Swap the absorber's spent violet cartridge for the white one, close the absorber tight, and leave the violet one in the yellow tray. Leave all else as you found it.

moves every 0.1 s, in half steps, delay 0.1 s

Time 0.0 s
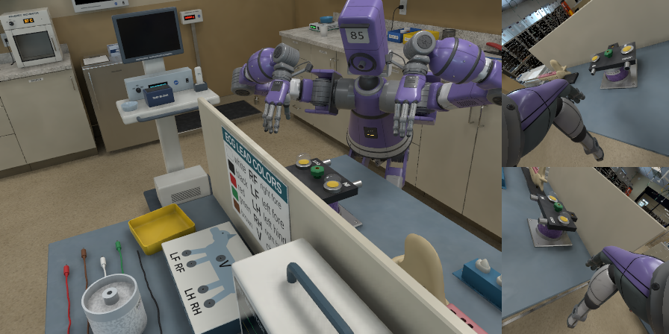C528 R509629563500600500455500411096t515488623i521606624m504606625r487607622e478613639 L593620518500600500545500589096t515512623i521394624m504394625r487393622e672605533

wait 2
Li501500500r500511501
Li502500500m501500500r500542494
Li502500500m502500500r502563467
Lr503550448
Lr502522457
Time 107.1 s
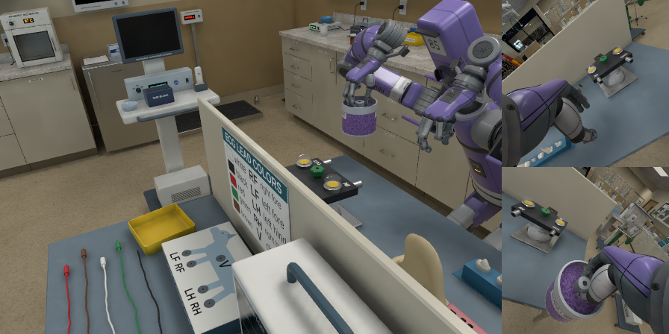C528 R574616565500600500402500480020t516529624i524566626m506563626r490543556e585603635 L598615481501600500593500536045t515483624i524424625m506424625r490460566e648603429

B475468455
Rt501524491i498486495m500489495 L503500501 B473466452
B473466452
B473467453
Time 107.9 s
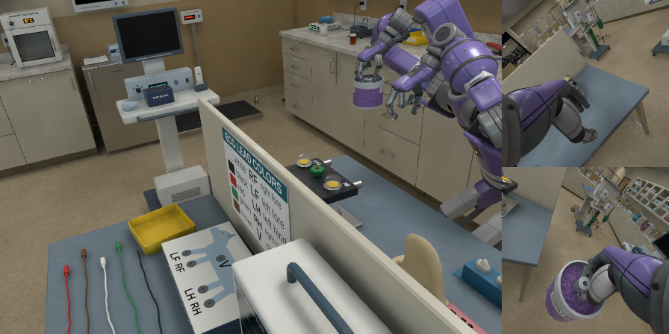C528 R597616623500600500400500506020t514529624i524565625m506563626r490543556e627603687 L599615535500600499600500510045t515483624i524424625m506424625r490460566e633603472

B488483477
B492489486
B496495493
B502497495
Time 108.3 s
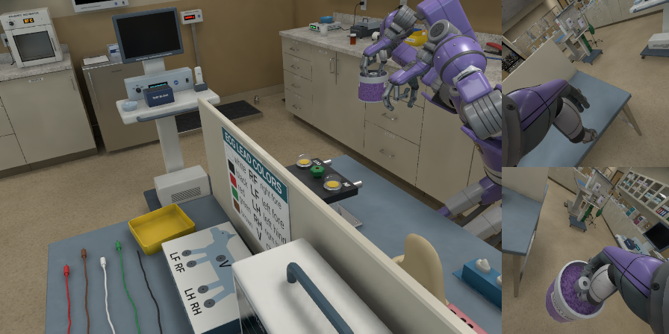C528 R603616633500600500401500511020t514529624i524565625m506563626r490543556e636603696 L600615545500600499600500505045t515483624i524424625m506424625r490460566e631603480

B507493489
B513486480
B518479471
B522473464
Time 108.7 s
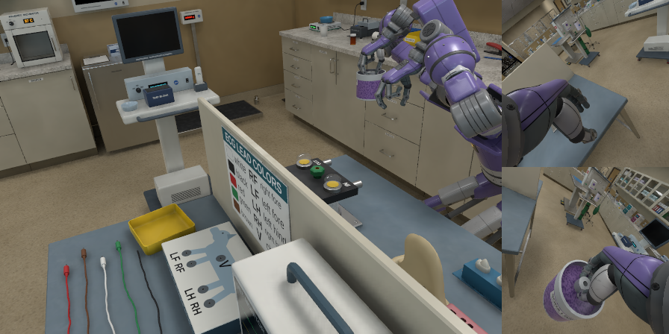C528 R601616643500600501401500517020t514529624i524565625m506563626r490543556e637603704 L593615555500600500600500499045t515483624i524424625m506424625r490460566e621603489

B524469458
B527466454
B528464452
Rt504524492 B529463450
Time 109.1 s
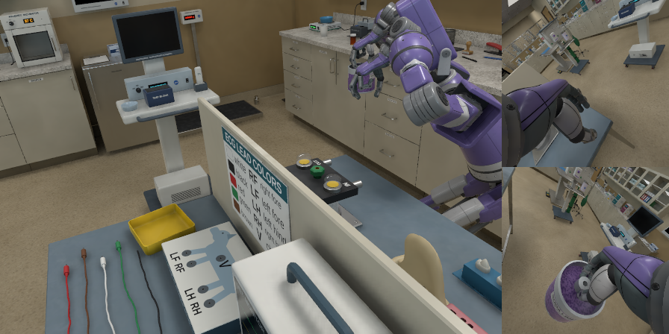C528 R599615670500600501405499530020t514529624i524565625m506563626r490543556e643603726 L579615585500600500599500486045t515483624i524424625m506424625r490460566e598603515

B528465451
B528465452
B526469457
B523472462
